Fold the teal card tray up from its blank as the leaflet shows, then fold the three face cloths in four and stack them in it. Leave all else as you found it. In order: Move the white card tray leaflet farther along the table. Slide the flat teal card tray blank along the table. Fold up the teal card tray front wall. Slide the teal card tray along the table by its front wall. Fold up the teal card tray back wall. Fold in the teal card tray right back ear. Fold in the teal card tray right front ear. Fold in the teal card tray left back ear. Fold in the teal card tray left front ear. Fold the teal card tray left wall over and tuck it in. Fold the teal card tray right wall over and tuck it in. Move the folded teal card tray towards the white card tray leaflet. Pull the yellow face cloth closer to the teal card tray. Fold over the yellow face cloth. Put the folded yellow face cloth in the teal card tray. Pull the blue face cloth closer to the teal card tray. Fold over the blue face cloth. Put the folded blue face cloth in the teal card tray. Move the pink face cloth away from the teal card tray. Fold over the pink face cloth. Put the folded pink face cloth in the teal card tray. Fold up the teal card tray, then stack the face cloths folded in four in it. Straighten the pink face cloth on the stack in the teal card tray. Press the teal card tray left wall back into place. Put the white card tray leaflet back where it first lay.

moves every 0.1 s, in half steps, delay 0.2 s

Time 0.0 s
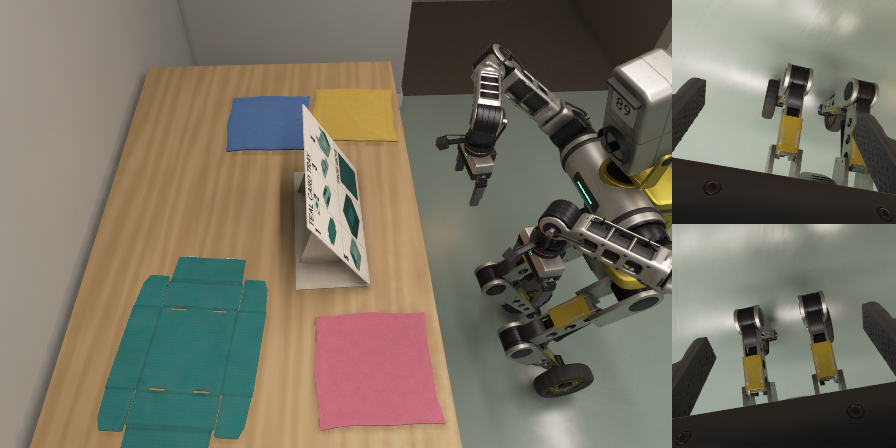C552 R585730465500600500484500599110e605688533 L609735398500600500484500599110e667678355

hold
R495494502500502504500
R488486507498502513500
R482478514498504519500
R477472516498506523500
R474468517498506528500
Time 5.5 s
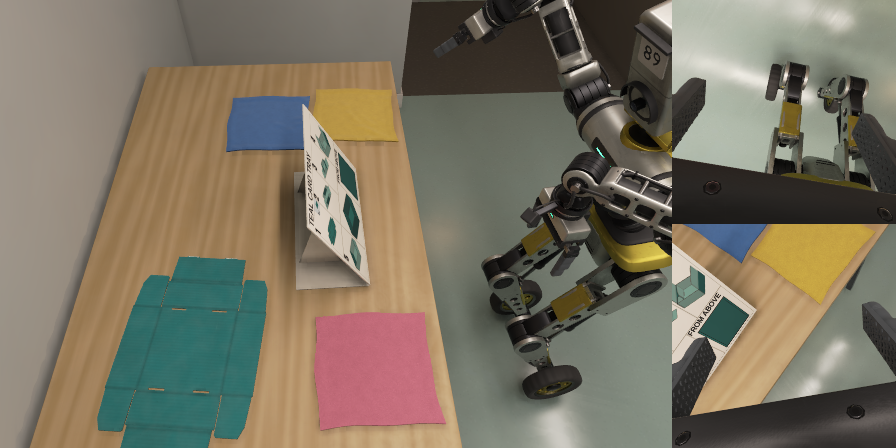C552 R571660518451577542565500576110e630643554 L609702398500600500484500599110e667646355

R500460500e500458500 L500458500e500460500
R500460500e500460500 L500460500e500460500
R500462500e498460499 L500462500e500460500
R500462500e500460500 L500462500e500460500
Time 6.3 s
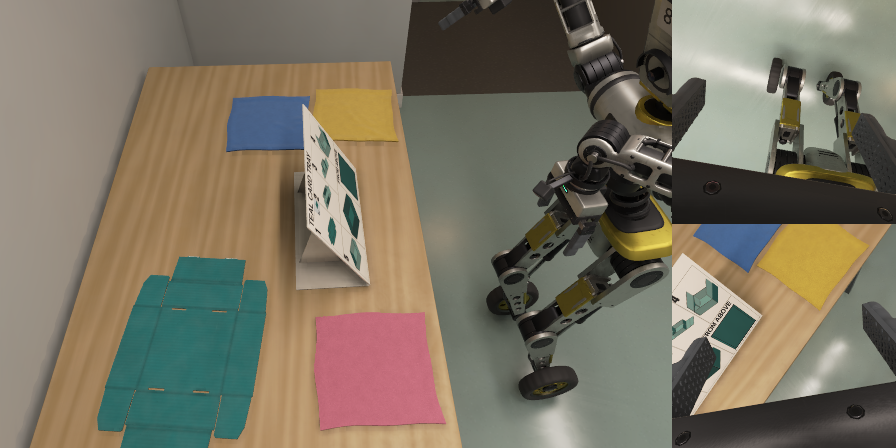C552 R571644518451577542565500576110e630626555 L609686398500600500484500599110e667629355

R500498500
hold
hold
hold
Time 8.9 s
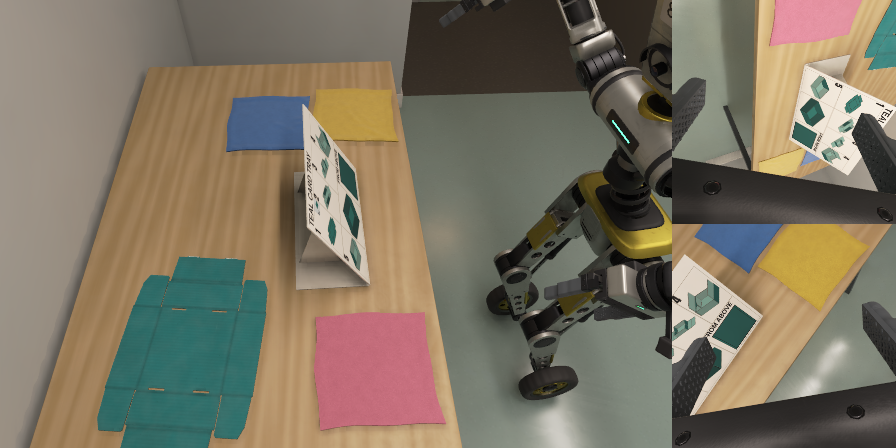C552 R571644518451577542565500576110e630625555 L602685354453582533413452495110e691675333

L466538563549498472500e426558503
L463532578544504468500e423550508
L464524587536508466500e414538515
L467512593528512464500e409520519
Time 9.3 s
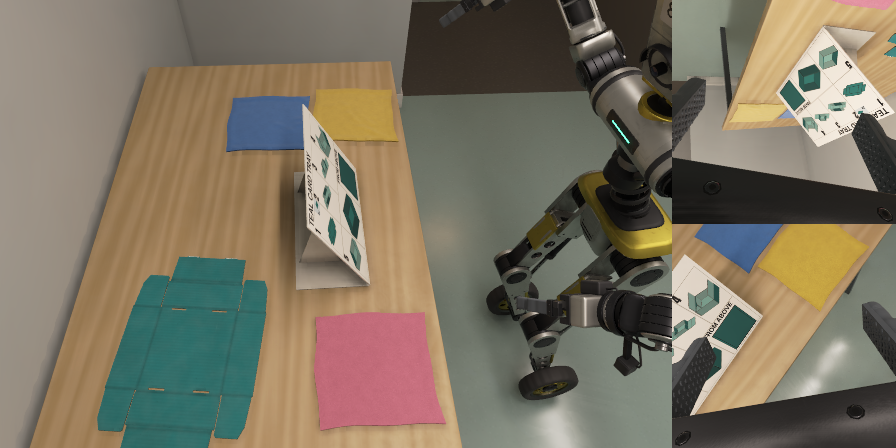C552 R571644518451577542565500576110e630625555 L595694366466571561406476475110e676688333

L473506595519514465500e409504524
L476500593510516465500e411494529
L482496591503516466500e416486533
L486494586497514468500e421476536
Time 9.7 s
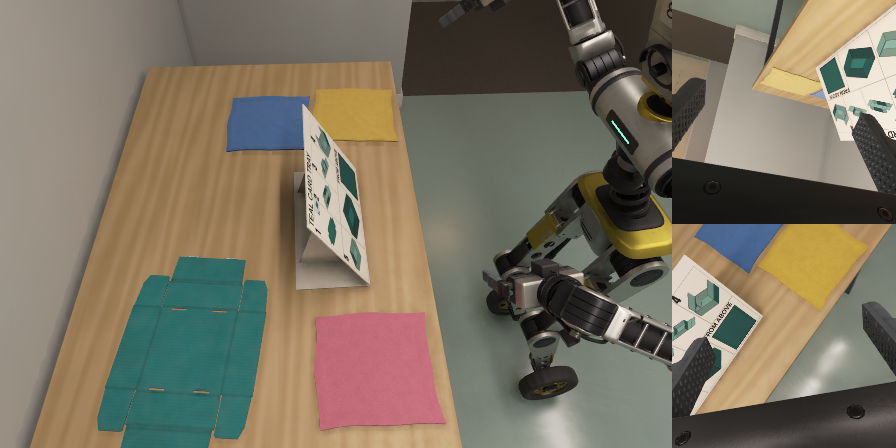C552 R571644518451577542565500576110e630625555 L588697386491564576402507483110e656690338

L491492580491512472500e430464536
L495490573486512473500e438458537
L497488563482510476500e441458541
Re502498501 L499490555481506480500e453460540
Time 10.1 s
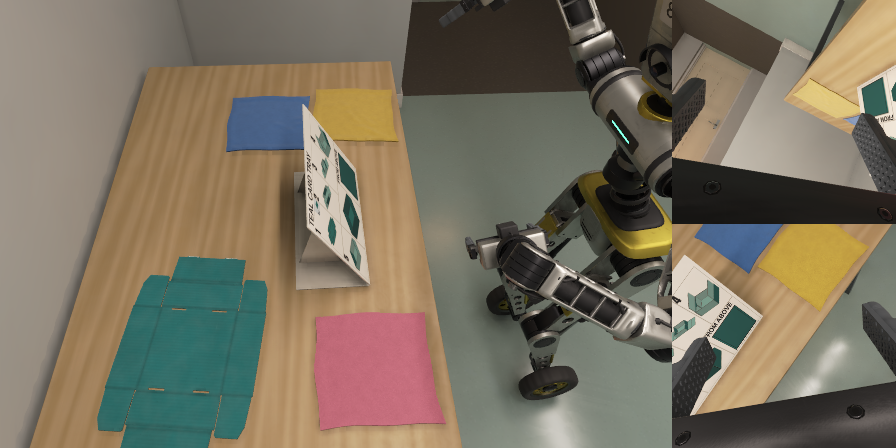C552 R571644518451577542565500576110e630625555 L585695405515566574405531492110e639683346

L501492545480504482500e461460537
L503492537480502486500e469458532
L501490531481502489500e477460529
L501492525483500490500e481464526
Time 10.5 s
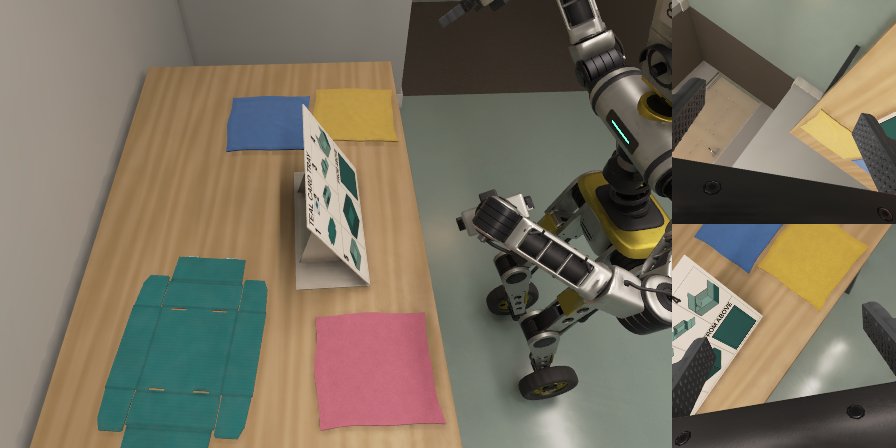C552 R571644518451577542565500576110e630625555 L585693417530572562411545491110e630674354

L500494518484500492500e484472524
L500496513486500496500e489478519
L500496509493500497500e494482513
L500498504496500498500e494492508
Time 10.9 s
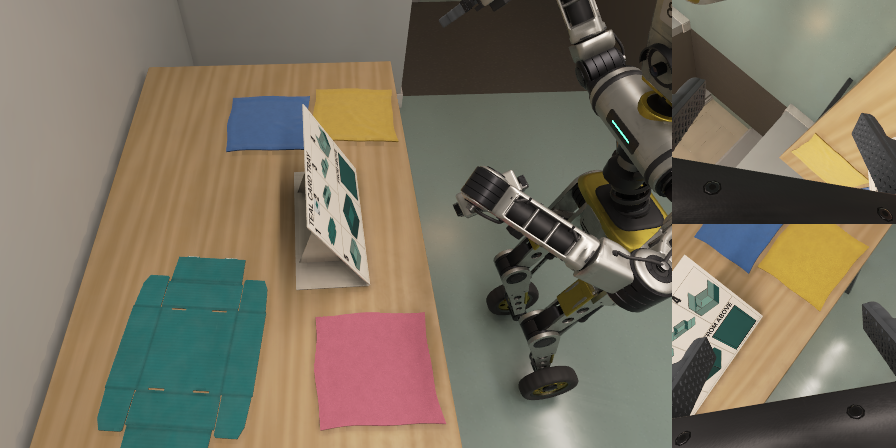C552 R571644518451577542565500576110e630625555 L585692422536577552414549485110e626667360

hold
hold
hold
hold
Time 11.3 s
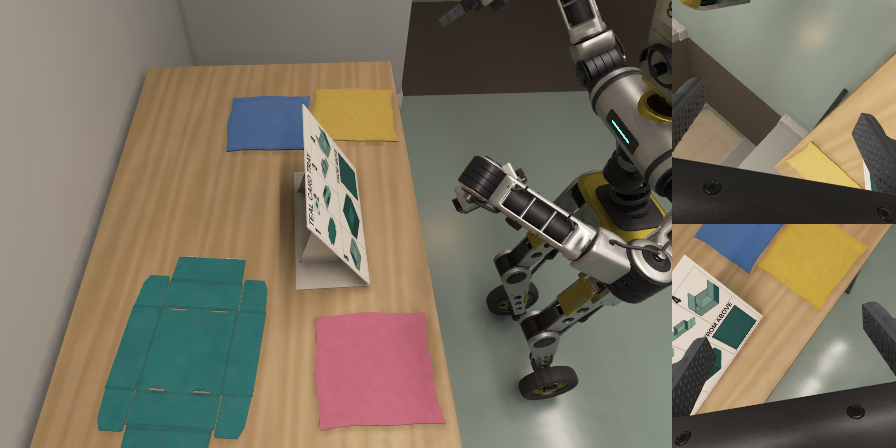C552 R571644518451577542565500576110e630625555 L585691423537578550415550484110e626666361

R498502499
R499506493496498498500
R498514486490496498500
R496524476484494497500
R496532467478494494500
R498536457473492492500
